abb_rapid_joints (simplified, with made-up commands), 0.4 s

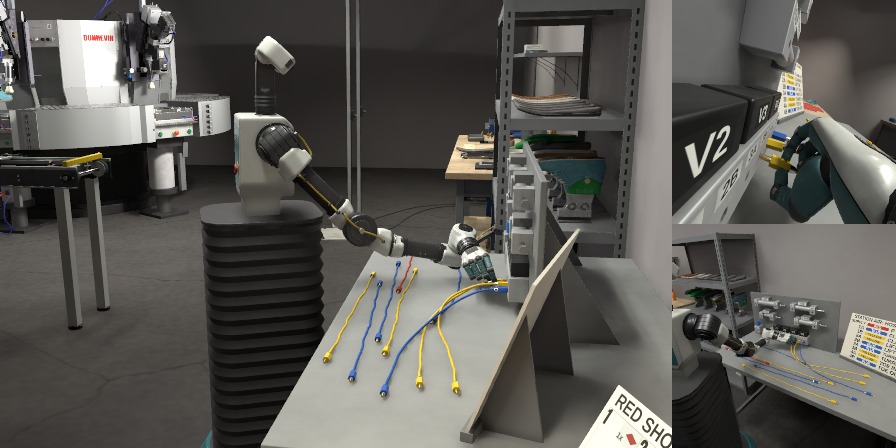R joints 38 10 41 -66 -84 125, 546 -506 52, 20 -63 -75, -40 -75 53, 3, tips 19 34 106, 20 57 108, 7 46 63, -10 43 55, -22 42 50. Torso joints 373. Base. Camera -256 -2205 651, 20 95 -22, 98 -21 -1
MoveAbsJ [38.0,10.0,41.3,-66.4,-83.9,125.0], v10, fine, tool0;
g_MoveTo 2.8;
Set_thumb [19.0,33.6,106.5];
Set_index [19.5,57.3,107.8];
Set_middle [6.8,45.7,62.6];
Set_ring [-10.5,43.2,55.4];
Set_little [-21.9,42.1,50.5];
Set_torso [372.5];
Set_base [0.0,0.0,0.0];

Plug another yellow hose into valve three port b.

MoveAbsJ [39.2,10.1,39.3,-66.5,-83.3,125.7], v20, fine, tool0;
g_MoveTo 0.0;
Set_thumb [20.8,44.7,100.6];
Set_index [20.5,48.2,103.4];
Set_middle [6.8,45.6,62.7];
Set_ring [-10.8,43.4,55.8];
Set_little [-21.3,42.1,50.9];
Set_base [-0.1,0.1,0.0];
